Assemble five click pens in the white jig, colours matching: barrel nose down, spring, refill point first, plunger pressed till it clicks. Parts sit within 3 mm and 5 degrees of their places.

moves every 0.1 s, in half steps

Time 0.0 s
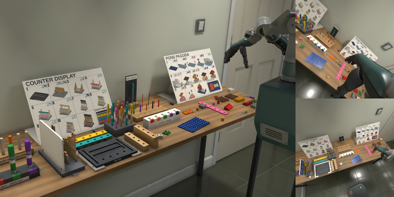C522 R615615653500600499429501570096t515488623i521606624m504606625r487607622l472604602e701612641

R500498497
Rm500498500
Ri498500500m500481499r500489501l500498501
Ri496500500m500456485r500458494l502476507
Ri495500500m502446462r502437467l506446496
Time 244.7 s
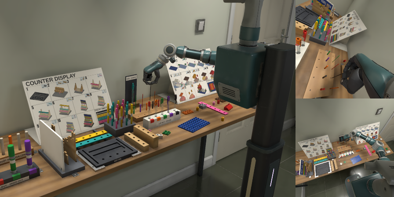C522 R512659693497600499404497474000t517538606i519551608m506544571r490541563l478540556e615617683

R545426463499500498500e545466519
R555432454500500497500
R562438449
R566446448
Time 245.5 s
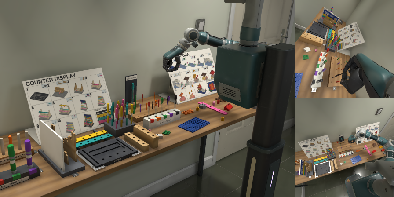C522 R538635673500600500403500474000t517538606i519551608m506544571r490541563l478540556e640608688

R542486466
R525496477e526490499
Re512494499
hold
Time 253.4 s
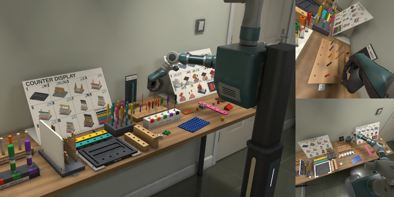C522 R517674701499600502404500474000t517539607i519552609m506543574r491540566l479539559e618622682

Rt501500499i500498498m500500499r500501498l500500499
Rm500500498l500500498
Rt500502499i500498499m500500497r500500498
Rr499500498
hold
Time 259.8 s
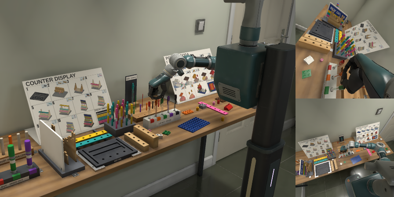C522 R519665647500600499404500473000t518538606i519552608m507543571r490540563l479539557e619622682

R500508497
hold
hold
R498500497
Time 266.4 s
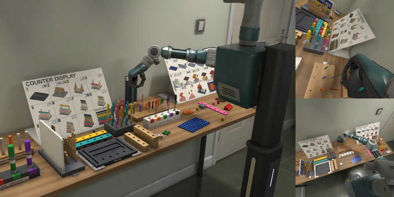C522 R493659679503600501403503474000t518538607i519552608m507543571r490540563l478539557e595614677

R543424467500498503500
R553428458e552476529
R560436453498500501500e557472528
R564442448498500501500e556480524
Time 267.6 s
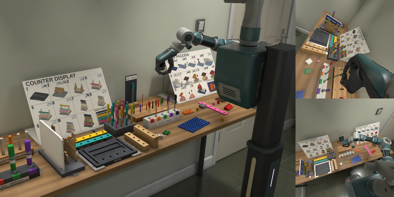C522 R527633654500600500404500473000t518538607i519552608m507543571r490540563l478539557e624605688

hold
hold
R496512491502500496500
R492526489504500492500
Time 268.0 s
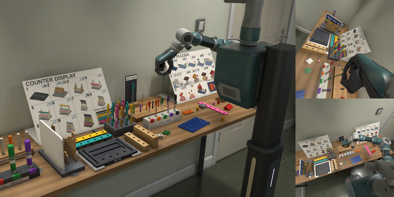C522 R526635653502600501404502473000t518538607i519552608m507543571r490540563l478539557e623606688

R492532489505500494500
R495530493504500495500
R499526496503500498500
R500526497
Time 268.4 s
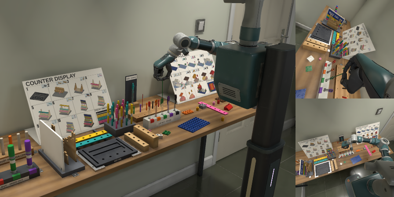C522 R525642652505600503404506473000t518538607i519552608m507543571r490540563l478539557e621608687

R502532499
R502538499
R502540499e509510499
R502538499e509510499
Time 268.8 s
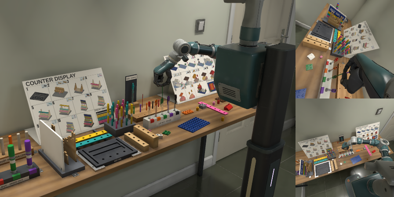C522 R526650653505600504404506473000t518538607i519552608m507543571r490540563l478539557e622611687

R502538499e508516497
R500540500e507522495
R501538502
R502536499
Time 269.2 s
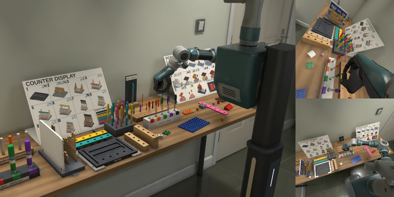C522 R526658653505600503404505473000t518538607i519552608m507543571r490540563l478539557e624615686

R502528499
R502522499
R500512497
R500504497
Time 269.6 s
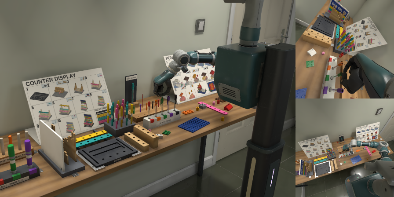C522 R526662654505600503404505473000t518538607i519552608m507543571r490540563l478539557e625617685

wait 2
R500500497
R500504497
R500506497
R500504497
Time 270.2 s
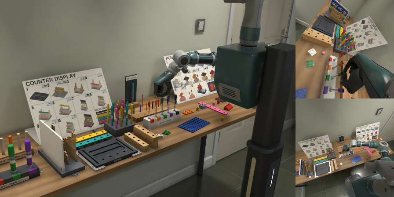C522 R526663654505600503404505473000t518538607i519552608m507543571r490540563l478539557e625618685

R500504497
R502504499
R503502500500500503500
R503500500496500505500
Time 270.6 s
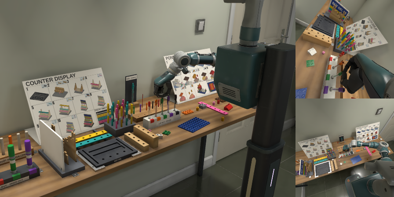C522 R527664654503600503404504473000t518538607i519552608m507543571r490540563l478539557e626618685

R504500499496500505500
R504502499496500505500
R504502499496500505500
R504502499498500504500
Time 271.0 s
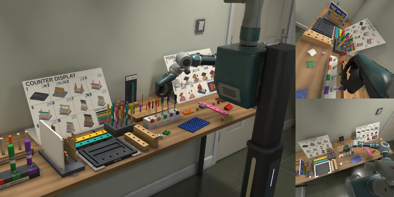C522 R528665654500600499404500473000t518538607i519552608m507543571r490540563l478539557e629619685

R502500499
hold
R499498498
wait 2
R499502496
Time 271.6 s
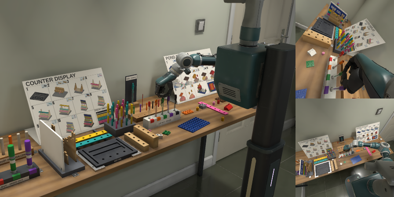C522 R528664655499600500404499473000t518538607i519552608m507543571r490540563l478539557e630619685

R499504496
R499506496498500501500
hold
R500502497
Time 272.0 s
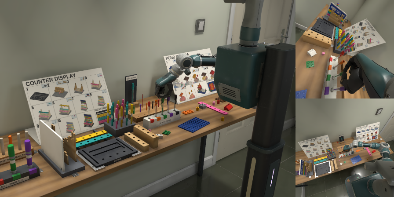C522 R528665654499600499404498473000t518538607i519552608m507543571r490540563l478539557e630620684

hold
hold
hold
R499496498
R499490498
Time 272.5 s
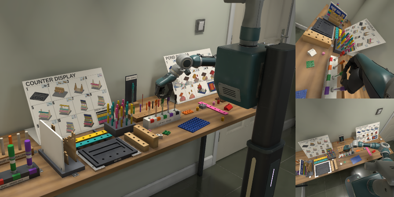C522 R528665654499600499404498473000t518538607i519552608m507543571r490540563l478539557e630620684

hold
hold
hold
R500502497
R500504497
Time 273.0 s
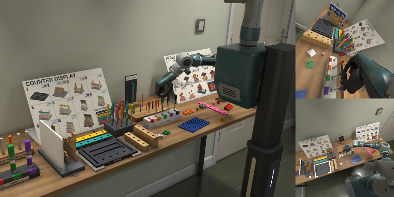C522 R528665654499600499404498473000t518538607i519552608m507543571r490540563l478539557e630620685

R500506497
R500506497
hold
hold
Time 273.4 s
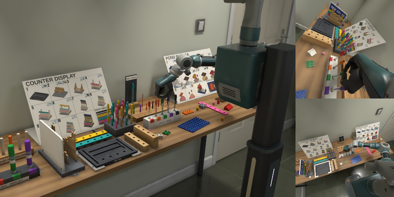C522 R528666654499600499404498473000t518538606i519552608m507543571r490540563l478539557e630620684

hold
hold
hold
hold
Rt499502499i500498500r500501499l501501499
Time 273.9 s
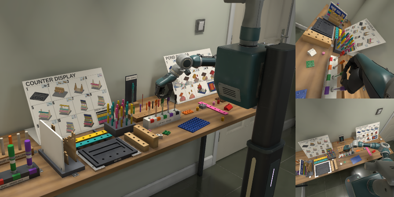C522 R528666654499600499404498473000t518538606i519552608m507543571r490540563l478539557e630620684

Rt500501500i500499500l500500499
Rt501500500i500500499r500499500l500500501
Rt501499500i500501500r500499501l500499501
Rt500496500i499506500m500500501
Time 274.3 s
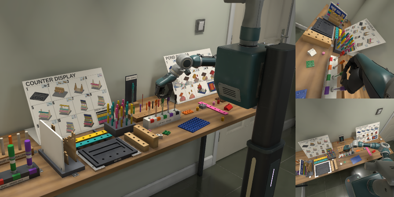C522 R528666654499600499404498473000t518538607i519552608m507543571r490540563l478539558e630620684

Rt500494501i499509500m500500502r500500502l500500501
Rt500495500
Rt500497500m499500502r500500502l501500501
Rl501500501
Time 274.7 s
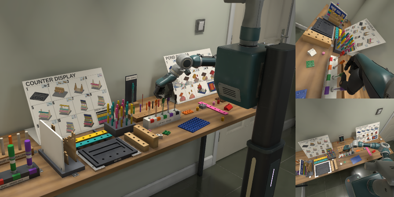C522 R528666654499600499404498473005t518532607i518560608m507543573r490540565l478539559e630620684

R499490498t499500500i500501500
R497474502t500501500
R483470517
R464480540502500499500
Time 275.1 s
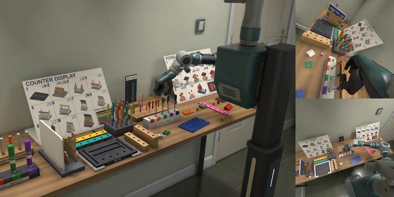C522 R526662656499600499404498473005t518533607i518561608m506543574r490540566l479539559e629619685

R448492559
R441500569502502499500
R439506573
R440512571504500499500e441494490
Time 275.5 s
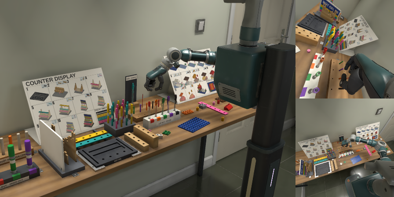C522 R514662671500600499403500474005t518533607i518561608m506543574r490540566l479539559e618618684

R442516568e439494487
R445520564e438498482
R457526550503502500500
R473526531
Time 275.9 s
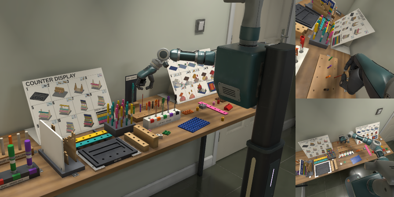C522 R502666685500600501404500474005t518533607i518561608m506543574r490540566l479539559e606617681

R488518514
hold
R502500499
hold
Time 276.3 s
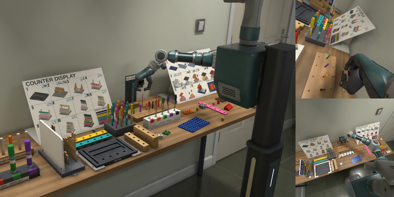C522 R500668688500600502403500474005t518533607i518561608m506543574r490540566l479539559e604618680

hold
R499506496
R501518492
R501524492500498500500
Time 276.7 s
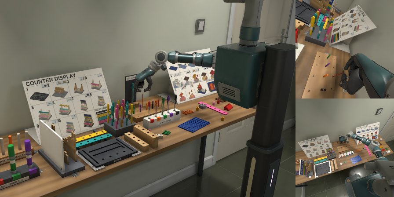C522 R501670687500600502403500474005t518533607i518561608m506543574r490540566l479539559e604619679

R501522494
R500514497
R500506497
hold
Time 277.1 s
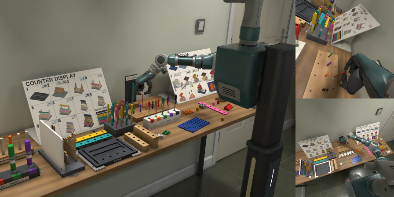C522 R501674687500600502404500473005t518533607i518561608m506543574r490540566l479539559e604621679

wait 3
Rt500505500i500495500
hold
Ri501495500
Ri501495500m500500501
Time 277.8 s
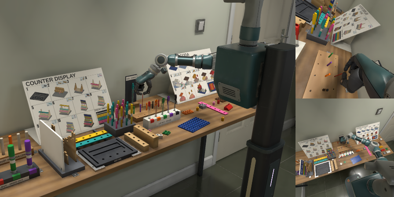C522 R501674687500600502404500473000t518537607i519556608m506543574r490540566l479539559e604621679

Ri501495500
Rt500501500i500495500
Rt500503500
Rt500501500i500499500
Rt500501498i500498498m500500499r500500499l500500499
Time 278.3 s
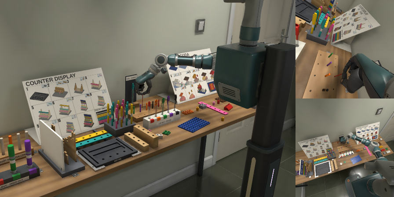C522 R501674687500600502404500473000t518539607i519552609m506543574r490540566l479539559e604620679

Rm500500498r500501498
Rt500502499i500497498m500500497l500500498
Rr500501498
hold
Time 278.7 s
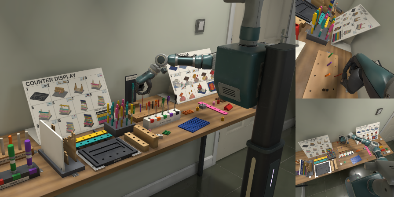C522 R501674687500600502404500473000t517538606i519552608m506543572r490541564l478539558e604620679

hold
R500490497
R499478496
R499472496
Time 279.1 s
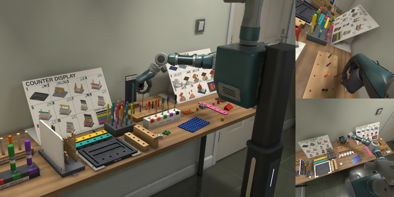C522 R501672687500600502404500473000t517539606i519551608m506543571r490541563l478539557e604620679

R500472497
R500466497i500498499m500501499r500500499l500501499
R501454492
R505440477
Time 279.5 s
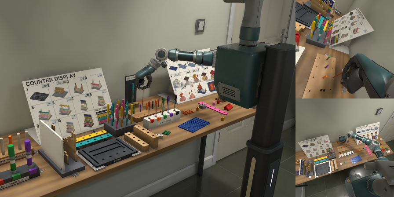C522 R501664686500600502404500473000t517539606i519551608m506544570r490541562l478540556e604617680

R507426458l501500500e512468514
R509424440e512466514
R513430428498500501500e511470512
R514438419
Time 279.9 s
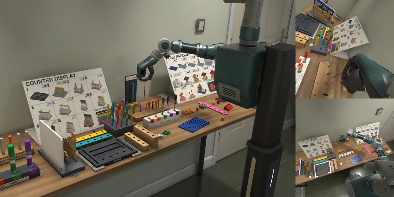C522 R503649675499600502404500473000t517539606i519551608m506544570r490541562l479540556e607610683

R515444414
R516450408499500498500
R516456405
R516462408497500500500
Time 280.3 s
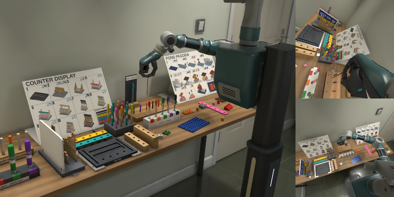C522 R507638656500600501404500474000t517539606i519551608m506544570r490541562l479540556e607605684

R515470414e490482500
R512482433
R508490453
R504498475
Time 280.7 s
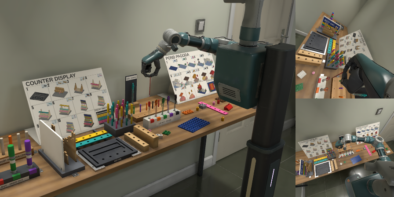C522 R510634642500600500403500474000t517539606i519551608m506544570r490541562l479540556e605603684

hold
hold
hold
R496508498498500497500
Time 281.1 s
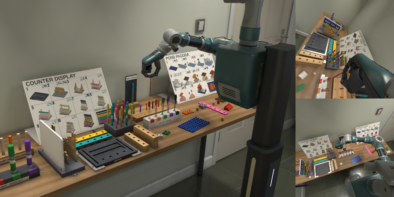C522 R510634641500600500403500474000t517539606i519551608m506544570r490541562l479540556e605603684

R494516499495500496500
R494520502495500496500
R494520502497500495500
R496518501
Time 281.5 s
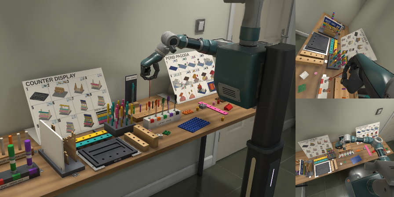C522 R509638641503600497404502474000t517539606i519551608m506544570r490541562l479540556e604605683

R499518498499500498500
R500518497
R500518497
R500522497
